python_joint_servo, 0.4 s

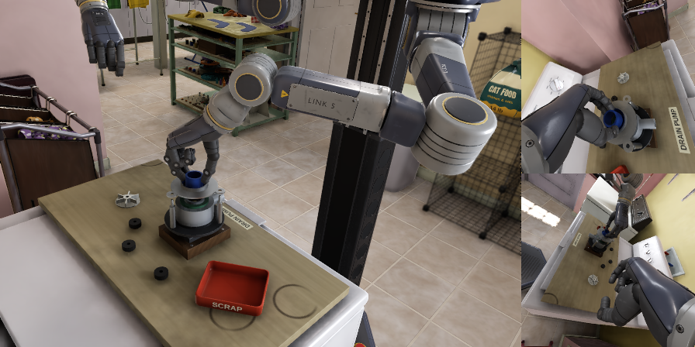R joints 68 93 -84 75 126 -84 -70, 481 -327 273, 0 0 -100, 22 98 0, 16, tips 17 25 107, 17 68 108, 6 43 74, -10 40 66, -22 39 60. L joints 30 74 -84 89 78 -59 -8, 504 0 170, 0 0 -100, -44 90 0, 27, tips 15 -25 124, 24 -67 125, 7 -66 125, -10 -41 58, -21 -40 53. Torso joints 724. Base. Camera 913 550 567, -64 -59 -49, -71 70 7
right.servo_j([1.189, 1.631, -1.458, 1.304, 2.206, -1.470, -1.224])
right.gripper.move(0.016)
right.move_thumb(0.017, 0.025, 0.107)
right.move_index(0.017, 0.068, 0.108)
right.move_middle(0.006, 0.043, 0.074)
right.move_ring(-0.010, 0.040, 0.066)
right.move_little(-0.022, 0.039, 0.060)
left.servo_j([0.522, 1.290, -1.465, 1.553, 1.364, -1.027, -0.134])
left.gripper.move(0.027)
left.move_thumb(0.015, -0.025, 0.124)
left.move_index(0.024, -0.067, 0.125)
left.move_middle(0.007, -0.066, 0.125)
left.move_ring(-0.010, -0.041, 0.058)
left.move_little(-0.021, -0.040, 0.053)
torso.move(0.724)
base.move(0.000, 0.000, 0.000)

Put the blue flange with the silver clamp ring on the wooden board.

right.servo_j([1.189, 1.632, -1.457, 1.303, 2.207, -1.471, -1.223])
right.move_middle(0.006, 0.043, 0.075)
right.move_ring(-0.011, 0.040, 0.066)
right.move_little(-0.021, 0.039, 0.060)
left.servo_j([0.391, 1.349, -1.438, 1.592, 1.347, -1.056, 0.003])
left.gripper.move(0.012)
left.move_thumb(0.017, -0.039, 0.120)
left.move_index(0.023, -0.059, 0.123)
left.move_middle(0.006, -0.060, 0.122)
left.move_ring(-0.010, -0.041, 0.057)
left.move_little(-0.021, -0.041, 0.052)
torso.move(0.723)
